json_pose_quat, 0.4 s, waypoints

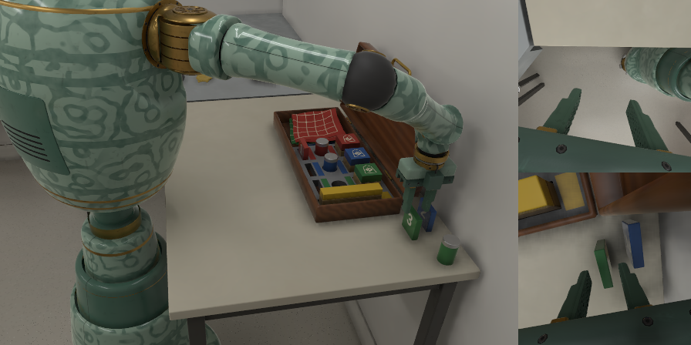R 340 -627 879, 0 1 -100, 70 -72 -1, 37. L 334 227 1003, 1 0 -100, -85 -53 -1, 60. Base. Camera -564 -796 1537, 69 45 -56, 56 -83 1
{"right": {"position": [0.340, -0.627, 0.879], "rotation": [0.006, -0.927, -0.375, -0.004], "gripper": 0.037}, "left": {"position": [0.334, 0.227, 1.003], "rotation": [0.003, -0.874, 0.486, -0.003], "gripper": 0.060}, "base": [0.000, 0.000, 0.000]}

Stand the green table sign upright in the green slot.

{"right": {"position": [0.340, -0.627, 0.843], "rotation": [0.005, -0.927, -0.376, -0.004], "gripper": 0.029}}
